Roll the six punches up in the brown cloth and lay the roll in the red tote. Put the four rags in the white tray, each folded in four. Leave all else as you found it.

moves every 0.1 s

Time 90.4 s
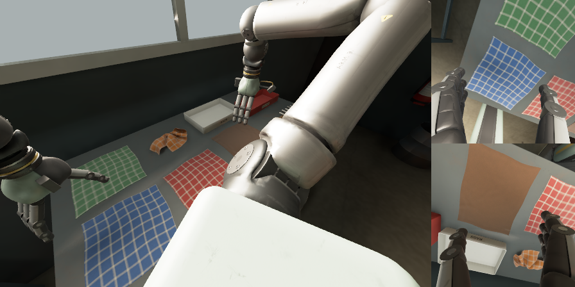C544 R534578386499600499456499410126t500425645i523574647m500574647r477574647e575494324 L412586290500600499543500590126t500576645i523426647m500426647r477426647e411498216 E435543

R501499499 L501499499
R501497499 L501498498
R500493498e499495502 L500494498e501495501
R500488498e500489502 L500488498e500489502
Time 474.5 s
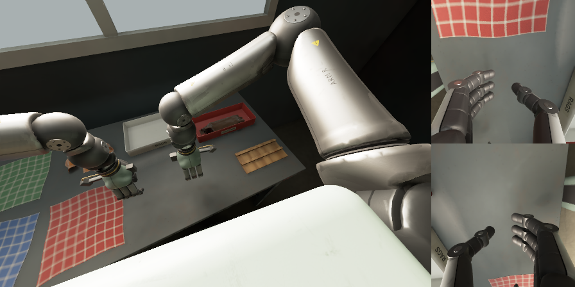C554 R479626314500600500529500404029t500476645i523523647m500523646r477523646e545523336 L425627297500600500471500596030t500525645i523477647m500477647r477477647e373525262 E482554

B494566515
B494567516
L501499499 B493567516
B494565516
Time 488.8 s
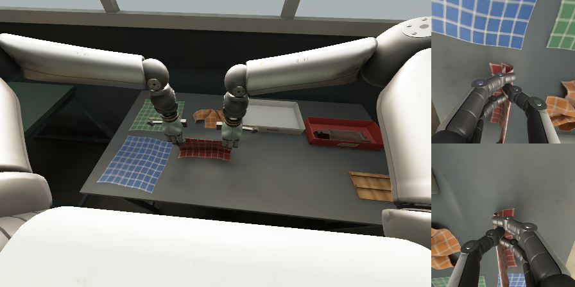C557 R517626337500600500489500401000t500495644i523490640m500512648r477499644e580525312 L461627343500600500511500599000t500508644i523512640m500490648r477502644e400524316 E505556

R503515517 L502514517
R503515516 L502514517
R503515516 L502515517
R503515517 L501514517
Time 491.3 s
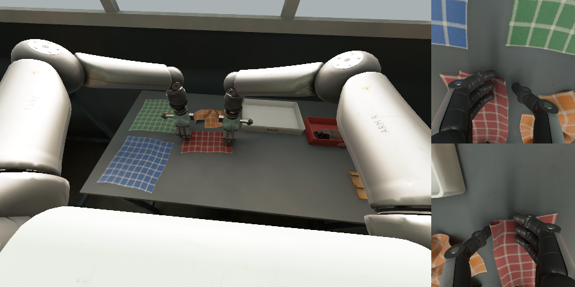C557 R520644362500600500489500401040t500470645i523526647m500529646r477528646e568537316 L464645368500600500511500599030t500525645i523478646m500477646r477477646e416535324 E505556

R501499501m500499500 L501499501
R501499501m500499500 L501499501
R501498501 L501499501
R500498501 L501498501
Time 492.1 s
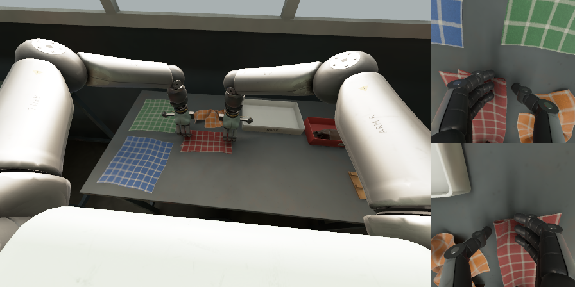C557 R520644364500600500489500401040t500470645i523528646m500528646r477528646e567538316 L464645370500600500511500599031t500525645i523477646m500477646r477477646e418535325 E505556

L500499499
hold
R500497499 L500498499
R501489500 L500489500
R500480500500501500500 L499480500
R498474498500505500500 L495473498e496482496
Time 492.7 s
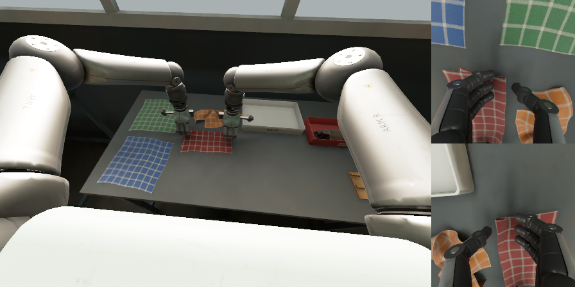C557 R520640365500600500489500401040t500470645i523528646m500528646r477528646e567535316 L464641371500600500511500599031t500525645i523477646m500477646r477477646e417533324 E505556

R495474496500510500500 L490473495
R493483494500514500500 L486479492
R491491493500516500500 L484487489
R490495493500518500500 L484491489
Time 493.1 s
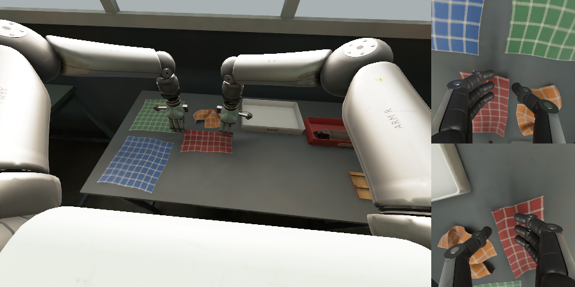C557 R517632363500600500470500405040t500470645i523528646m500528646r477528646e567532316 L458632368500600500511500599031t500525645i523477646m500477646r477477646e410526321 E505556

R491495493500518500500 L485491490
R491495492500518500500 L485491489
R491495491500518500500e495500500 L485490489
R491496491500517500500 L486491489
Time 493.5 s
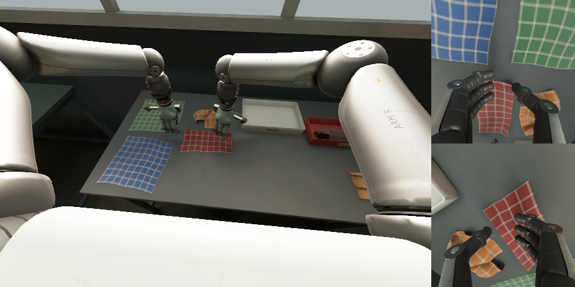C557 R513631361500600500448500414040t500470645i523528646m500528646r477528646e566533316 L452629365500600500511500599031t500525645i523477646m500477646r477477646e403524317 E505556

R492495492500517500500e493497500 L486491489
R492495493500517500500e493496500 L486492489
R492495493500517500500e494498500 L486492489
R492495493500518501500e496500500 L486491490
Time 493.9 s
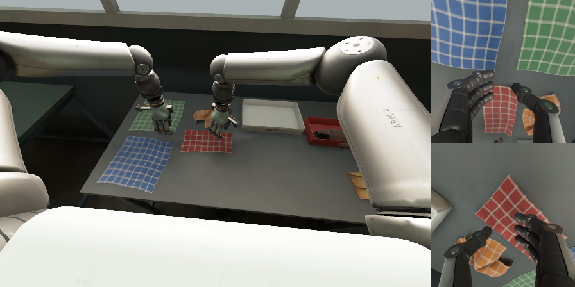C557 R508629358500600500426500433040t500470645i523528646m500528646r477528646e564531316 L445625360500600500511500599031t500525645i523477646m500477646r477477646e396522312 E505556

R492495493500518501500e494498500 L486491490
R492495492500518500500e491497500 L486490489
R491495491500517500500e492498500 L486491489
R491495492500517500500e494500500 L485491489
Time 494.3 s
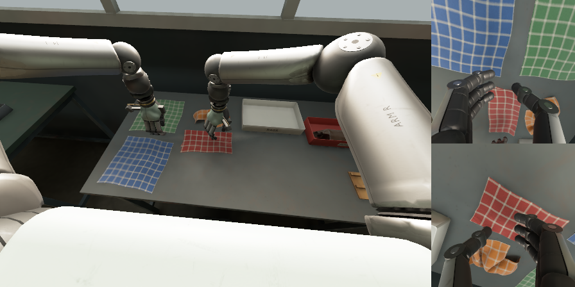C557 R504627355500600500411500455040t500470645i523528646m500528646r477528646e562530316 L438622356500600500511500599031t500525645i523477646m500477646r477477646e390521307 E505556

R492495493500518500500e492499500 L485491490
R491495492500518501500e492495499 L486491489
R491495492500517501500e492495499 L485491489
R491494492500517500500e492496499 L485491488
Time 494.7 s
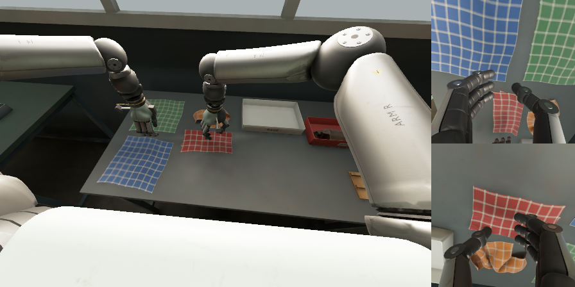C557 R501625353500600500403500477040t500470645i523528646m500528646r477528646e560528315 L432618353500600500511500599031t500525645i523477646m500477646r477477646e384520302 E505556

R491495492500517500500e491495499 L486490489
R493496493500513500500e493497499 L489492491
R496497495500509500500e494501500 L492494494
R499498497500505500500e497501500 L496497496
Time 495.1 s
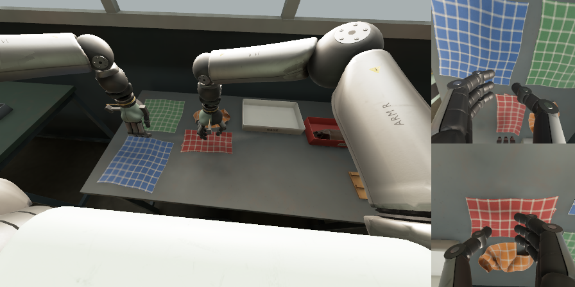C557 R497624350500600500400500500040t500470645i523528646m500528646r477528646e558527315 L426615349500600500511500599031t500525645i523477646m500477646r477477646e379520297 E505556

hold
R501499499
hold
hold
Lt500507503i500488503m500493503r500488503
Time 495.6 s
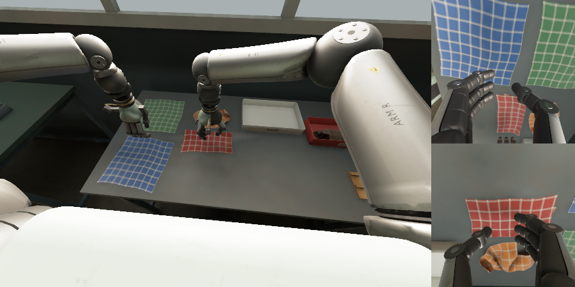C557 R497624350500600500400500502040t500470645i523528646m500528646r477528646e557526315 L426615349500600500511500599031t500525645i523477646m500476646r477477646e379520296 E505556

Lt500524505i500463503m500477504r500463503
Lt500537503i500436492m500460502r500436492
Lt500542499i500439486m500457498r500439485
Li500459484m500469496
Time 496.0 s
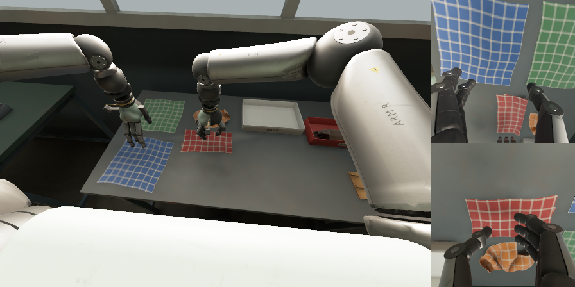C557 R497624350500600500400500502040t500470645i523528646m500528646r477528646e557526315 L426615349500600500511500599095t500554650i523421645m500442650r477422644e379520296 E505556

Lt500519496r500481489
Lt500512496i500489491r500489492
Lt500507498i500492493r500492493
L502499499t500502498m500501499r500494495
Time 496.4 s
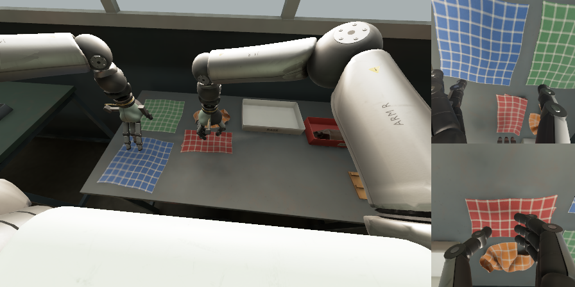C557 R497624350500600500400500502040t500470645i523528646m500528646r477528646e557526315 L426615349500600500511500599126t500575645i523400631m500426647r477400631e379520297 E505556

R503499499 L505501500500501500500t500496499m500505499
R505499499500501501500 L510504500500502500500t500492500m500508500
R506499500 L512505501500503500500t500490500m500510500
R506499500500501500500 L512505501500503500500t500489500m500510500
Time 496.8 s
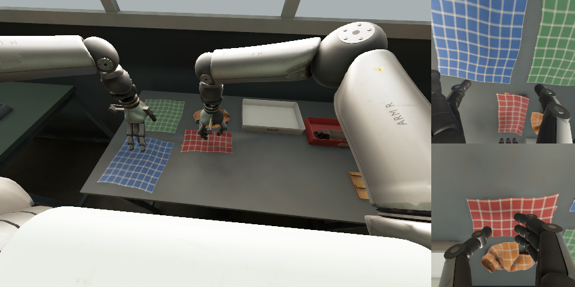C557 R498624350500600500400500503040t500470645i523528646m500528646r477528646e559526315 L429617349500600500513500599116t500567645i523398629m500434647r477397629e381520299 E505556

R506498499 L511505501501502500500m500511500
R506498499500501500500 L511505501501502500500t500493500m500511500
R506498500 L512505501500503500500t500494499m500511500
R506499500500501500500 L512504502500503500500t500494499m500512500
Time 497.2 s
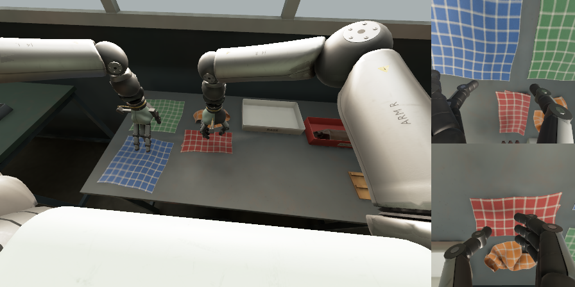C557 R500623350500600500400500504040t500470645i523528646m500528646r477528646e561526315 L434619350500600500517500599093t500558646i523398629m500448647r477397629e384521302 E505556

R506499500 L512504502500503500500t500493499m500512500
R506498499 L511505501500502500500t500493500m500512500
R506498499500501500500 L511505501500502500500t500492500m500511500
R506498500 L511504501500503500500t500491500m500512500
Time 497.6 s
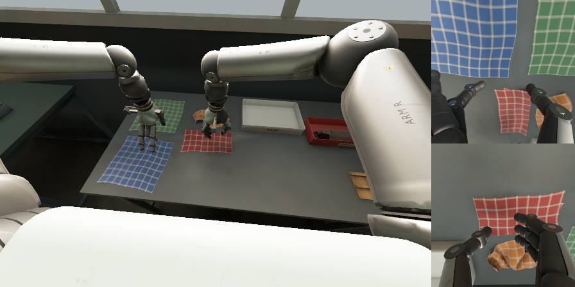C557 R503623351500600500400500505040t500470645i523528646m500528646r477528646e563526315 L438622351500600500521500598070t500550645i523398629m500463647r477397629e387521305 E505556

R506499500 L512505501500503500500t500491500m500505500
R506499499500501500500 L512505501501502500500t500491500m500505500
R506499499 L511505501501502500500t500491500m500503500
R505499500 L511505501500502500500t500490500e512499509
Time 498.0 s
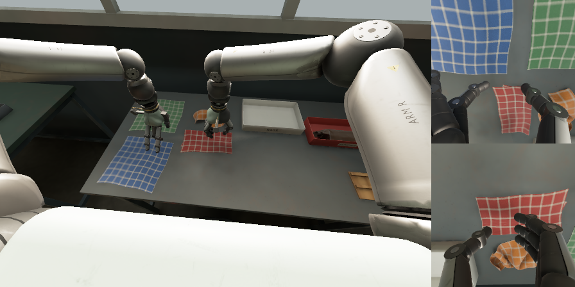C557 R505623351500600500400500506040t500470645i523528646m500528646r477528646e565526315 L443625352500600500525500597054t500540645i523398629m500469647r477397629e391522308 E505556

R505499501 L511506502500502500500t500493500m500501500
R505498501500501500500 L511505502500503500500t500494499i500501502m500512497r500502502
R505498500 L511506501t500499500i500499500m500501500r500500501
R505499500501501500500 L511506501501502500500t500497500
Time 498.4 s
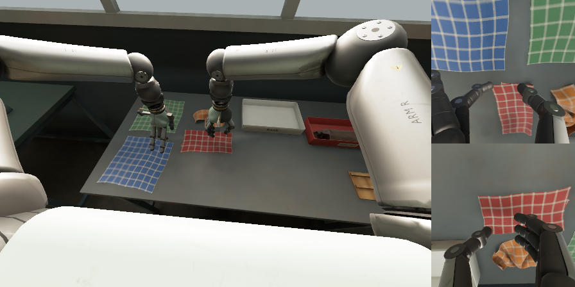C557 R506622352500600500400500507040t500470645i523528646m500528646r477528646e566526315 L447627353500600500528500596042t500535645i523397629m500475646r477398630e395522312 E505556

R505499500 L510506502501502500500t500497500
R504499500500501500500 L510506502500502500500
R504499501 L511506502500502500500r500499499
R505500501 L511506502
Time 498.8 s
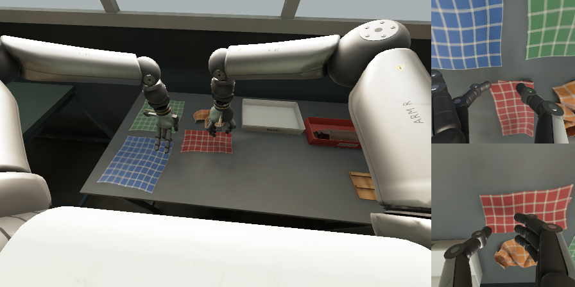C557 R508622352500600500400500508040t500470645i523528646m500528646r477528646e567526314 L452631354500600500531500595044t500532645i523398630m500471647r477399630e399524314 E505556

R505499501 L510506502500502500500
R504499501500501500500 L510506501
R504499501 L510506501500502500500
R504499500 L510506502
